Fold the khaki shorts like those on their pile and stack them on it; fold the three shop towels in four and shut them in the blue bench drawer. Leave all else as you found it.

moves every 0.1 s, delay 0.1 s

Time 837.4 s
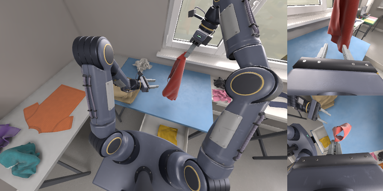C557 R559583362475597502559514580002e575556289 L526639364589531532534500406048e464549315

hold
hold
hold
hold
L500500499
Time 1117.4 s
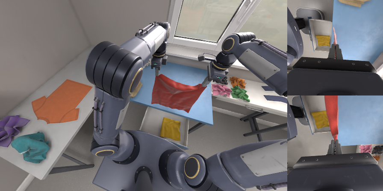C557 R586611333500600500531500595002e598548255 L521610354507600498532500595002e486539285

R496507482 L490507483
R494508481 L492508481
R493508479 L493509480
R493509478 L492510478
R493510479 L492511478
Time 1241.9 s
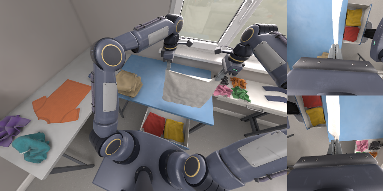C557 R606606342500600500533500595002e603554264 L540607365513599495467500406001e472552317

hold
hold
hold
hold
hold
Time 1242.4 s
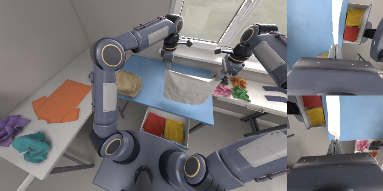C557 R606606342500600500533500595002e603554264 L540607365513599495467500406001e472552317

hold
hold
hold
hold
hold
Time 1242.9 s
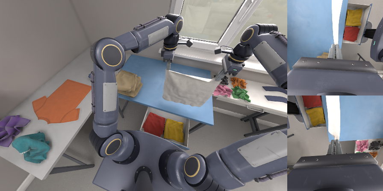C557 R606606342500600500533500595002e603554264 L540607365513599495467500406001e472552317

hold
hold
hold
hold
hold
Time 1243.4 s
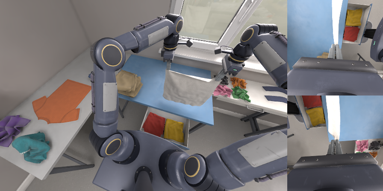C557 R606606342500600500533500595002e603554264 L540607365513599495467500406001e472552317

hold
hold
hold
hold
hold
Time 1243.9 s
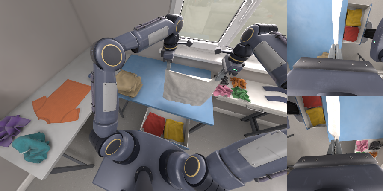C557 R606606342500600500533500595002e603554264 L540607365513599495467500406001e472552317

hold
hold
hold
R489500495503500507500 L489500495498500495500
R479501491505500514500 L480501490497499490500
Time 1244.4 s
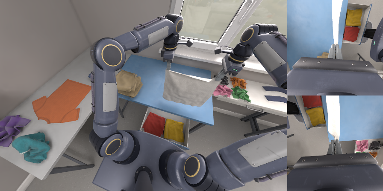C557 R604607342496600501533500595002e603554262 L539607364516599494467499406001e469551317

R476500489506500517500 L476500487497499488500
R477501489506500517500 L477501486496499488500
R479503489505500515500 L480504488496499490500
R481505488504499513500 L482505487497500492500
R483505487504499511500 L483505486497500493500
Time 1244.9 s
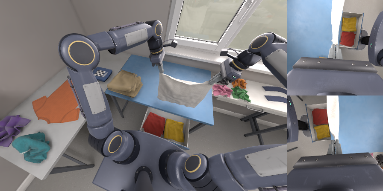C557 R593609336468594511532500595002e606552252 L528609358535593488468500405001e452546310

R485505486503500509500 L485505485498500494500
R487506484502500506500 L487505484499500495500
R490506483501500504500 L490506483499500497500
R492507481501500502500 L491507481
R492508480 L492508480
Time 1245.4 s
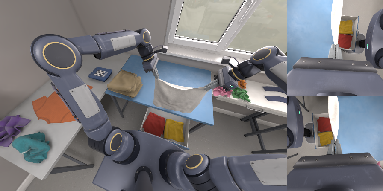C557 R587612328458590514532500595002e604549242 L522612350542590486468500405001e444543303

R492509478 L492509478
R493510479 L493511479
R494512482 L494512483
R496513486 L495513487
R498514492 L497514491
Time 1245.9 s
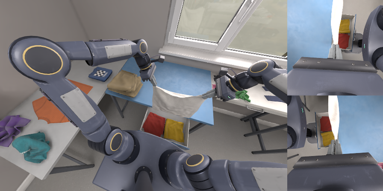C557 R584618319458590514532500595002e599545236 L519618341542590486468500405001e441542297

R499514495 L498515495
R499515497 L498516497
R498516498 L498516498
R499517498 L499517498
R499517498 L499517498
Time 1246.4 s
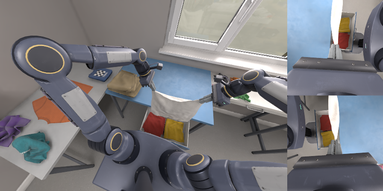C557 R583626318458590514531500595002e600546236 L518626339541590486468500405001e441542298

R500511499 L499511499
hold
hold
hold
hold
